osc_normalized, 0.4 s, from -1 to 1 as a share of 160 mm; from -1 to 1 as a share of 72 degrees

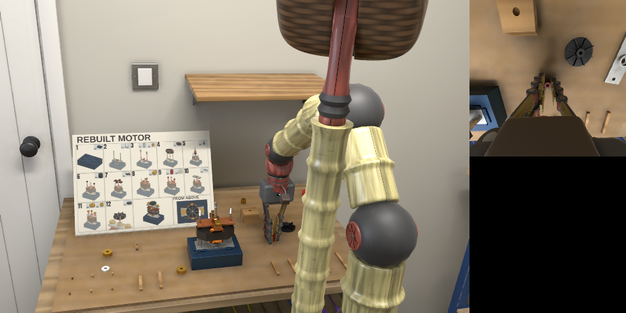R 541 -97 28, 0 0 -100, -20 -98 0, 12. Base. Camera -439 520 766, 83 -40 -39, -42 -91 5

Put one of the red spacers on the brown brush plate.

[0.004, 0.013, 0.117, 0.000, 0.000, 0.000, 0.93, 0.000, 0.000, 0.000]
